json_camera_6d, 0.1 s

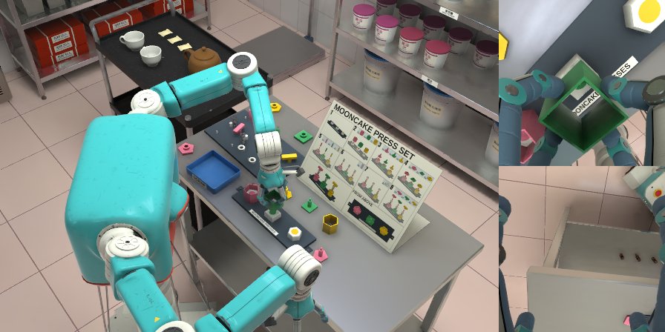R 103 356 1234, 0 71 71, -4 -71 71, 126, tips 0 -73 123, 72 0 123, 0 72 123, -72 0 123. L 75 99 1653, 10 75 65, 63 45 -63, 40, tips 0 28 122, 26 0 122, 0 -26 122, -27 0 122. Base. Camera 1339, -1 -71 -71
{"right": {"position": [0.103, 0.356, 1.234], "rotation": [-0.999, 0.028, -0.022, -0.036, -0.706, 0.707], "gripper": 0.126, "thumb": [0.000, -0.073, 0.123], "index": [0.072, 0.000, 0.123], "middle": [0.000, 0.072, 0.123], "ring": [-0.072, 0.000, 0.123]}, "left": {"position": [0.075, 0.099, 1.653], "rotation": [0.767, -0.473, 0.433, 0.634, 0.455, -0.626], "gripper": 0.040, "thumb": [0.000, 0.028, 0.122], "index": [0.026, 0.000, 0.122], "middle": [0.000, -0.026, 0.122], "ring": [-0.027, 0.000, 0.122]}, "base": [0.000, 0.000, 0.000]}

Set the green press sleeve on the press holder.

{"right": {"position": [0.103, 0.356, 1.234], "rotation": [-0.999, 0.029, -0.022, -0.036, -0.706, 0.707], "gripper": 0.126, "thumb": [0.000, -0.073, 0.123], "index": [0.072, 0.000, 0.123], "middle": [0.000, 0.072, 0.123], "ring": [-0.072, 0.000, 0.123]}, "left": {"position": [0.075, 0.107, 1.660], "rotation": [0.767, -0.472, 0.434, 0.633, 0.455, -0.626], "gripper": 0.025, "thumb": [0.000, 0.020, 0.119], "index": [0.012, 0.000, 0.116], "middle": [0.000, -0.012, 0.116], "ring": [-0.013, 0.000, 0.117]}, "base": [0.000, 0.000, 0.000]}
